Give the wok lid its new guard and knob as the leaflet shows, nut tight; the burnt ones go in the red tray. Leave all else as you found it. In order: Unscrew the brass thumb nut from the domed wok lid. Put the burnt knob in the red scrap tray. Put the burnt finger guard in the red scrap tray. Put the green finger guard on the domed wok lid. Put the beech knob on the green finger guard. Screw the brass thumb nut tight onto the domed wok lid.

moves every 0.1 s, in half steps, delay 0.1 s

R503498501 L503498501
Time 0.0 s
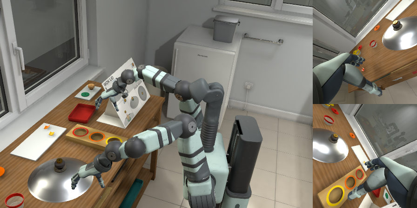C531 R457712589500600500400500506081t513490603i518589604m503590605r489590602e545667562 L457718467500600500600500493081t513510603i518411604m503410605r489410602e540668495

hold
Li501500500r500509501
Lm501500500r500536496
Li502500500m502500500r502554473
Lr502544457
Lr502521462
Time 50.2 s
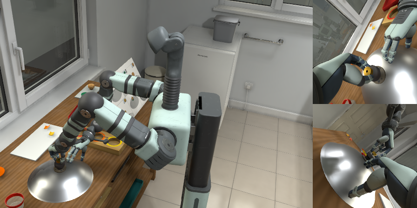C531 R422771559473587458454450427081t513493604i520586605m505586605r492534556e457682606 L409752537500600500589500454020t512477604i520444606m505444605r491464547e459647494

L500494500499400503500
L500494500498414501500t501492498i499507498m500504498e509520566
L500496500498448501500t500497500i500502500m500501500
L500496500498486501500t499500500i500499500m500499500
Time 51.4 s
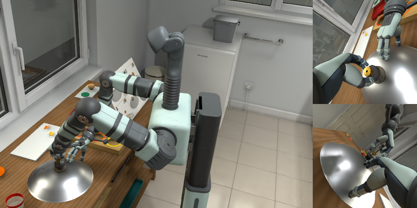C531 R422771559473587459454450427080t513493604i520586605m505585605r492534556e457682606 L409752537500600499555500416036t512484604i520436605m505436605r491466550e456650485

L500500500501610497500r500500504
L501502497501608497500
L502502499502610499500
L502502499502608499500r500500501
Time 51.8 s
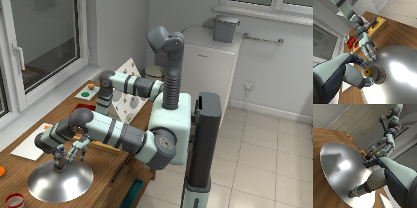C531 R422771559473587459454450427080t513493604i520586605m506585605r492534556e457682606 L409752537499600500469500405036t512485604i520436606m505436605r491466555e449665485

L500500500499608498500
L502502499499606498500t500499500i500503500m500502500
L502500499500596500500t500495500i500506500m500505500e498606554
L501500497500582500500i500506500m500505500
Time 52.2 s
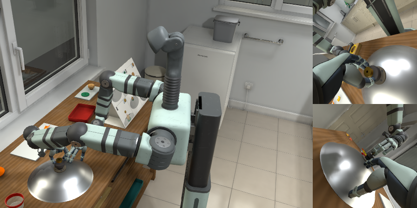C531 R422771559473587459454450427080t513493604i520586605m506586605r492534556e457682606 L408752537499600500416500446035t512485604i520438606m505437605r491466555e445682492

L502498499499552498500i500506500m500505500
Lt500496500i500507500m500505500
Li500507500m500505500
Lt500496500i499501499m500505500
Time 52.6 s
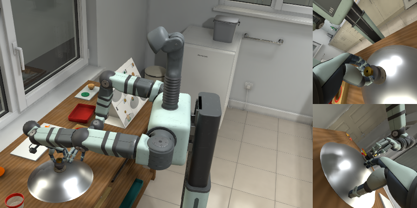C531 R422771559473587458454450427081t513493604i520586605m506586605r492534556e457682606 L408752537500600500403500474023t512480604i521444606m505444605r491466555e447694501

L502498496500494500500t500499500i499504499m500501500
L501500497500464500500t501495499i499506498m500502498r500500499
Rm499483501 L501498497498432501500t501490498i499508498m500504498r500500497
L502496496498406501500t501492498i499507498
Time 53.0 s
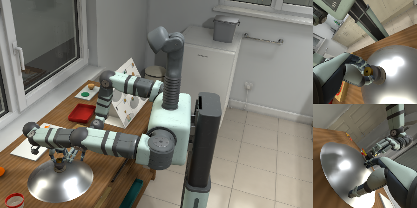C531 R422771559473587458453450427081t513493604i520586605m506586605r492534556e457682606 L408752537500600500409500458022t512479604i520446606m505445605r491466555e446691498

L502496496501396502500t502491498
L501496497501390502500t503490498i499507498m500505498r500500498e518388456
L501496497500390500500r500500498
L501496497500390500500r500500498
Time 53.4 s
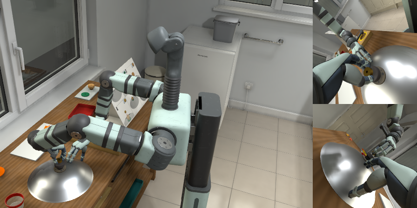C531 R422771559473587458454450427081t513493604i520586605m505586605r492534556e457682606 L409752537500600500461500408020t511478604i521446605m505445605r491466552e447670488

L499496496499390503500r500500498
Rm499483502 L502494496499390503500m500506498r500499498
L502496496498390501500
L502498496498390501500
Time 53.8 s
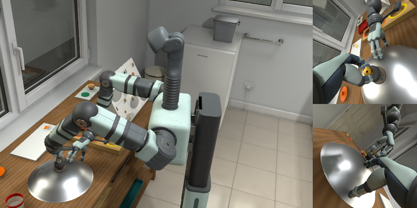C531 R422771559473587458454450427081t513493604i520586605m505586605r492534556e457682606 L409751537500600500547500412020t512478604i521446606m505445605r491465549e455651485

L502500496498390501500r500499498
Rm500482501 L502500496499390503500
L502498496499392503500
L503498498498402501500
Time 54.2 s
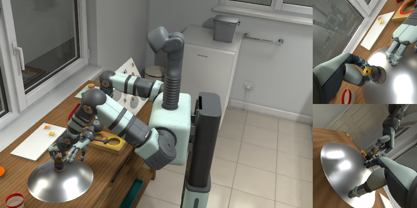C531 R422771559473587458454450427081t513493604i520586605m505586605r492534556e457682606 L409751537500600500593500463020t513478604i521446606m505445605r491464547e459647494

L502498499498414501500e504524563
L499498498499446503500
L501500497
hold
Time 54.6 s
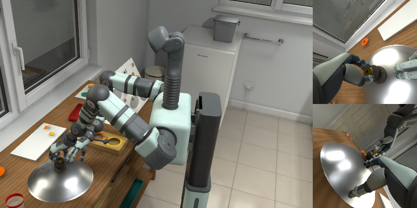C531 R422771559473587458454450427081t513493604i520586605m506586605r492534556e457682606 L409751537500600500599500513020t513478605i521446606m505445605r491464547e461650507

hold
L499498498
hold
L499494498
L499492498
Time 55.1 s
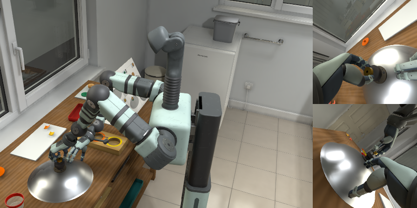C531 R422771559473587458454450427081t513493604i520586605m505586605r492534556e457682606 L409751537500600500599500512020t513478605i521446606m505445605r491464547e461650507

Rm499482500 L502494499
L502496499
hold
hold
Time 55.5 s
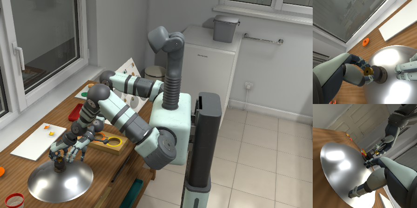C531 R422771559473587458454450427081t513493604i520586605m505586605r492534556e457682606 L409749537499600500599501512020t513478605i521446606m505445605r491464547e462649507

hold
R504506502 L499492498
R504490502 L499482496t500489497m500504498r500499500
R504464499508504494500m500483501 L500466486500502500500e505480475
R503442498510508493500t500503501i500497501m500493500 L501456470500506500500
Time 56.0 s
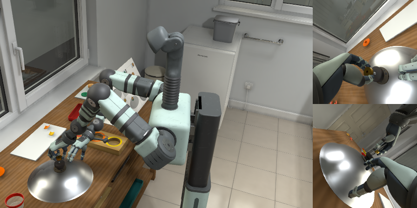C531 R422769559474588460453453426074t513493604i520586605m505574606r492534556e458680606 L409747537500600500599500512020t513478604i521446606m505445605r491464547e462647506

R500428490513514491500t500507500i500493500m501503499 L502456438500512500500
R500428486515522487500t500510500i500490500m500504499 L500466411500516500500
R493432478519528485500t500505500i500497500 L498482397502518499500
R485440471518528483500t500513501i499495501m500494499r500500499e544404405 L497494393501518497500
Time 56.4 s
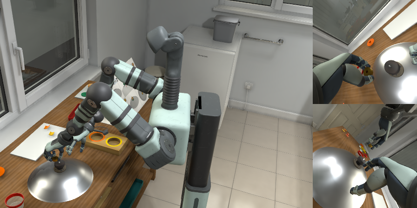C531 R422755558477593472440463429062t513501605i520577605m505573605r492534556e461661599 L408739523499600500600501503020t512478604i521446606m505445605r491464547e465640493

R478452461518528483500t500501500i500498500m500501500r499500500e546424401 L495504394499518498500
R473466453516528482500t500502500i500497500r500500501e543446422 L496508401500518500500
R467478448515530483500t500498499i500498499r500500501e532468444 L500510425500514500500t503490497
R466490446514530481500t501513499i499495500m500494499r500500499e516490460 L502510453500510500500
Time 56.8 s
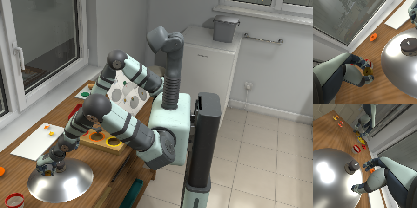C531 R417746549485598488423480440057t513505605i520575606m505573605r491534556e471644580 L407740501500600500599500490020t512478604i521446606m505445605r491464547e466638471

R463500446514530481500t502531494i499486499m500484497r500500497e501508466 L500506478
R466510450512528482500t500499500i500499500m500501501r500500499e488524475
R475514464509524484500t499488500i501504500r500500501e482528481
R485512479505516489500e485524489
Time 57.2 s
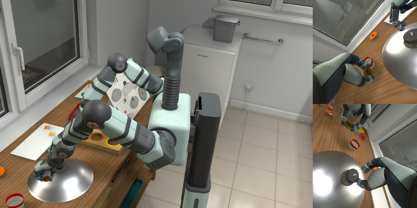C531 R409747538497600498410496456036t513519604i519568605m505567605r491534554e472644573 L407742497500600500599500487020t513478604i521446606m505445605r491464547e467640464

R496506491502508496500m500504500e491514494 L504498502
R502504499
hold
hold
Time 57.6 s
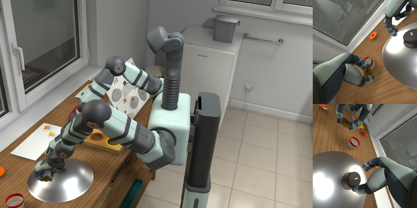C531 R408748536500600500408500461055t512505604i520573605m505573605r491534555e471647571 L407741497500600500599500487020t513478604i521446606m505445605r491464547e467639465

hold
hold
R502498503 L502498503
R503498505 L503498505
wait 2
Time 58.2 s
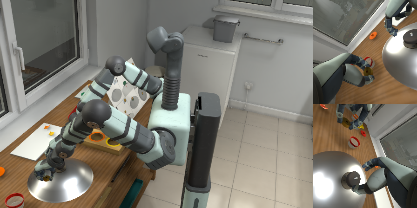C531 R408748536500600500408500461056t512505604i520573605m505573605r491534555e471647572 L407741497500600500599500487020t513478604i521446606m505445605r491464547e467639465

hold
R501504502
R501510502e486514512
R502522503e479524522
R501532504t500503500i500499500m500498500e474532522
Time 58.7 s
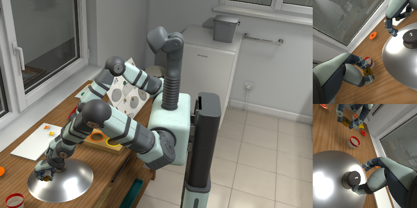C531 R408750536500600500408500461056t512505604i520573605m505573605r491534555e468649574 L407741497500600500599500487020t513478604i521446606m505445605r491464547e467640465

R501534504t500507500i500495500m500495500e476534514 Lt500489497m500504499
R501532502e479532512
R503522501t500506500i500495500m500495500e483526514
R503512501t500499500i500495500m500495500e487518513
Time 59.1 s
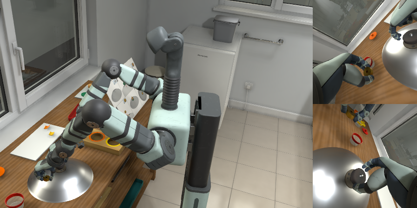C531 R408757537500600500408500461047t512510604i520569605m505570605r491534555e465654576 L407741497500600500599500487020t512478604i521446606m505445605r491464547e467640465

Rt500499500i500495500m500495500e493510507
Ri500495500m500495500
Ri500494500m500495500
Ri499500500m500495500 Lt503490497
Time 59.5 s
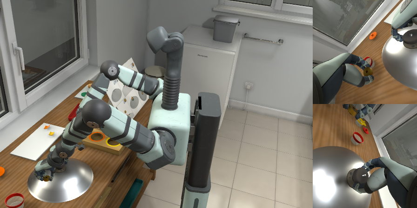C531 R408758537500600500408500461042t512509604i520564606m505563605r491534555e464656578 L407741497500600500599500487020t512478604i521446606m505445605r491464547e467639465

Ri500501500m500495500
Rt501506500i500497499m500499499
Rt501510499i500494499m500497498r500500498
R504492502t500507500i500496500m500498499
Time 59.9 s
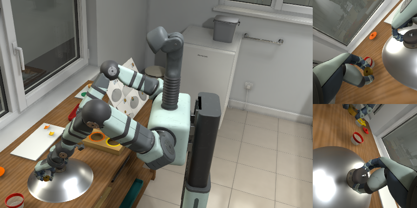C531 R408758537500600500408500461042t512509604i520563605m505562606r491534555e464656578 L407741497500600500599500487020t513478604i521446606m505445605r491464547e467639465

R503482501t500507500i499496500m500497499r500500497
R503468501t500508500i499495499m500496499
R501456502r500500498
R501454502t501509499r500500498
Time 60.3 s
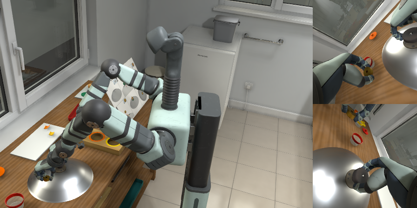C531 R408754537500600500408500461040t512510605i520563605m505562605r491534552e466651579 L407741497500600500599500487020t513478604i521446606m505445605r491464547e467639465

R503454501r500500498
R503454501t501510499r500500498
R501452504m500496499r500501498
R502450518500506500500i499495499r500501498
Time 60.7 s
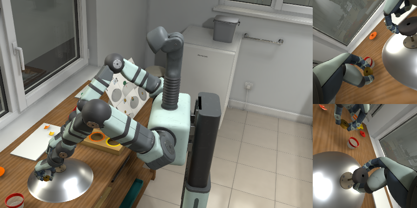C531 R408744537500600500408500461040t512510604i520563605m505562605r491534550e470645580 L407741497500600500599500487020t513478604i521446606m505445605r491464547e467639465

R503450537500514500500r500501498
R502458567500524500500t501510499i500494499r500501498
R501468594500532500500
R502482610500536500500t501511499m500495499r500501499
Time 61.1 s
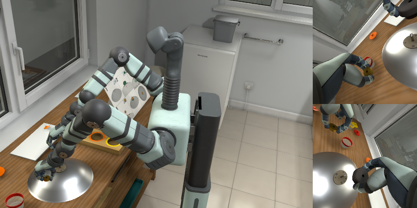C531 R408735547500600500404500473040t512510604i520563605m505562605r491535548e475638586 L407741497500600500599500487020t513478604i521446606m505445605r491464547e467639465

R504490611500538500500i499494499
R502496610502536499500
R502498610502536499500
R504500611500536500500t501512499
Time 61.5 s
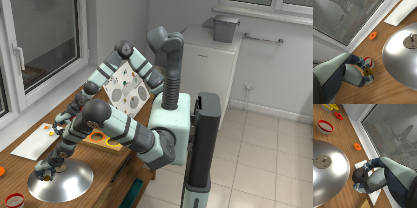C531 R408733570500600500400500500039t512510604i520562605m505561605r491536547e478636595 L407741497500600500599500487020t513478604i521446606m505445605r491464547e466639465

R502498613500536500500
R504498611500536500500
R502498610503536501500
R502500610503536501500
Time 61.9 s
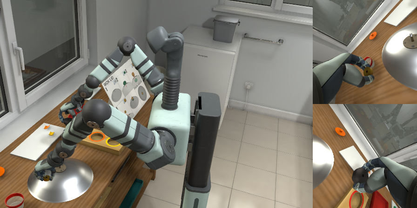C531 R408733591500600499403500523039t512510604i520563605m505562605r491536547e480635602 L407741497500600500599500487020t513478604i521446606m505445605r491464547e466639465

R502498610500538500500e502514542
R502498610500536500500
R504500611500536500500
R502500610500536500500
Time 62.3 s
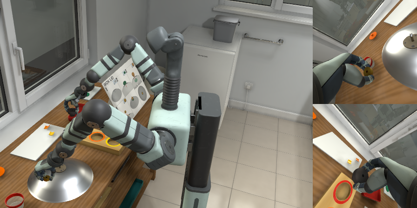C531 R408733614500600500412500548039t512510604i520563605m505562605r491536547e482637610 L407741497500600500599500487020t513478604i521446606m505445605r491464547e467640465

R501498608500536500500
R501498608503536501500
R504498609503536501500
R504500609500536500500
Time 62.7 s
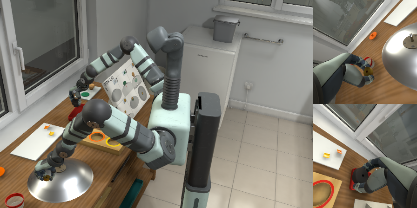C531 R408733638500600500428501570039t512510604i520563605m505562605r491536547e481641617 L407741498500600500599500487020t513478604i521446606m505445605r491464547e467640465

R502504610500536500500
R501514608503536501500
R502526603503536501500
R503544593500536500500
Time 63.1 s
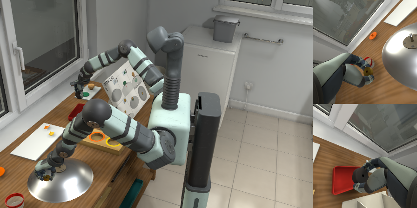C531 R408735661500600500449500586039t512510604i520563605m505562605r491536547e478648622 L407741498500600500599500487020t513478604i521446606m505445605r491464547e467640465

R503564578500536500500 Lt501490498m500505498
R503584558501536502500
R503590537503534501500
R502576518503528501500
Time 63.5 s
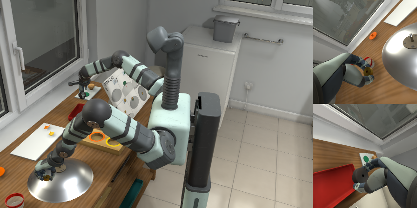C531 R408751679500600499477501597039t512510604i520563605m505562605r491536547e467671625 L407741498500600500599500487020t513479604i521446606m505445605r491464547e467640465

R502550506501518502500
R503522501501510502500
R503506498
hold
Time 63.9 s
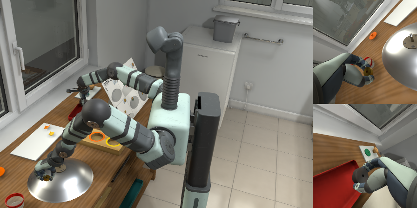C531 R408760681500600500488500599039t512510604i520563605m505562605r491536547e465679624 L407741498500600500599500487020t513479604i521447606m506445605r491464547e467639465

hold
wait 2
R502496496
R504494495
hold
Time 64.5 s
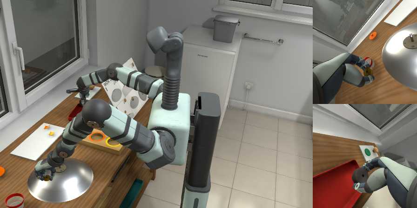C531 R408760681500600500488500599039t512510604i520563605m505562605r491536547e465679623 L407741498500600500599500487020t513479604i521447605m506445605r491464547e467639465

hold
hold
R503502498
R502508499
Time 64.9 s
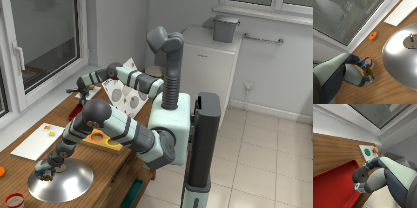C531 R408760681500600500488500599039t512510604i520563605m505562605r491536547e465679623 L407741498500600500599500487020t513479604i521447606m506445605r491464547e467639465

R503514501
R504522502
R506532501
R504538499
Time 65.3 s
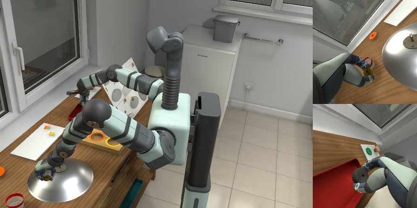C531 R408764681500600500488500599039t512510604i520563605m505562605r491536547e464681624 L407741498500600500599500487020t513479604i521447606m506445605r491464547e467639465

R502540499
R503538498
R503526498
R503510498
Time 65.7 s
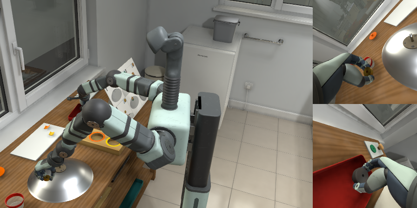C531 R409773681500600500488500599039t512510604i520563605m505562605r491536547e464689623 L407741498500600500599500487020t513479604i521447606m506445605r491464547e467639465

R503502498
hold
hold
hold
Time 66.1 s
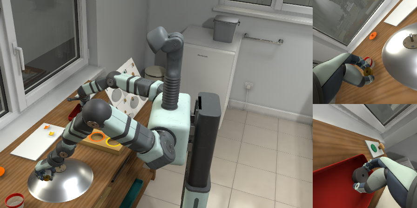C531 R408774681500600500488500599039t512510604i520563605m505562605r491536547e464690623 L407741498500600500599500487020t513479604i521447606m506445605r491464547e467639465

Rt500506500i499497500m500498500
Rt501500500i500500501m500499500
Rt500499500i500501500m500501500
hold
Rt500499500i500501499m500501500
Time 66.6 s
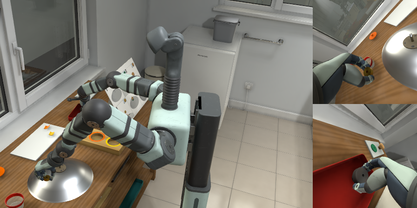C531 R409774681500600500488500599042t513509604i520564606m505563606r491536547e464691623 L407741498500600500599500487020t513479604i521447606m506445605r491464547e467640465

Rt500499500i500501500m500502500
Rt500495500i500505500m500505500
Rt500495500i500508500m500509500r500499504
Rt500497500r500498505
Rr500498506
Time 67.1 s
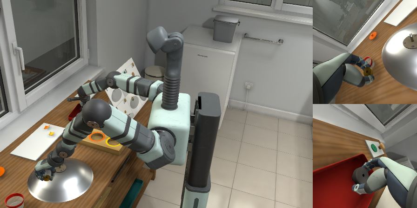C531 R409774681500600500488500599051t512505605i520568605m505568606r491536548e464691623 L407741498500600500599500487020t513479604i521447606m506445605r491464547e467639465

Rt500502500r500499504
Rr500500503
Rr500500502
hold
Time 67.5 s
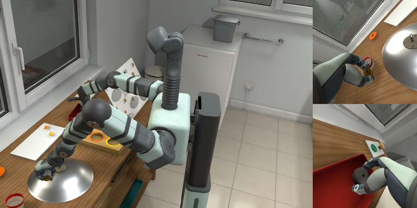C531 R409774681500600500488500599054t512506605i520572605m505572605r491534554e464691623 L407741498500600500599500487020t513479604i521447606m506445605r491464547e467639465

R503492498
R503486498
R503470498500498500500
R503448498
R503424493500492500500
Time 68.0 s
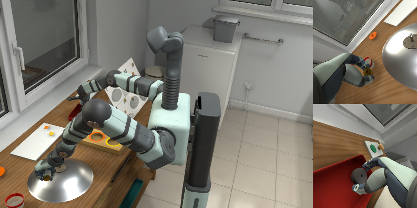C531 R408770681500600500488500599054t512506605i520572605m505572605r491534555e464685624 L407741498500600500599500487020t513479604i521447605m506445605r491464547e467639465

R502412482500480500500
R503410462500472500500t500497500i500503500m500504500
R505422436500466500500
R502440414500462500500m500503500
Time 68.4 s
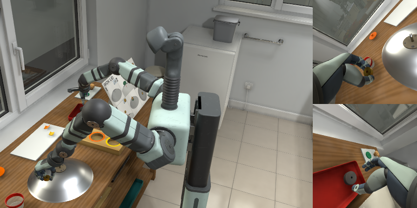C531 R409752676500600500473500596057t512505605i520574605m505574606r491534555e470664624 L407741498500600500599500487020t513479604i521447605m506445605r491464547e467639465

R502460400498462501500
R502476392497462499500
R501488388499462498500
R502494390500462500500
